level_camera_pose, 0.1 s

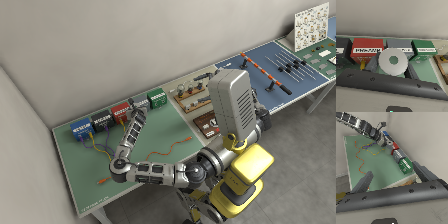R 168 853 814, -88 47 4, -14 -35 92, 110. L -182 1018 818, -21 57 79, 97 0 26, 57. Base. Camera 1156, 1 79 61, 100 -1 0
R542713454412547504486465592110 L455755455479557579597500526057 B500500500

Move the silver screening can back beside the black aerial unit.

L444754448481557580597500523055
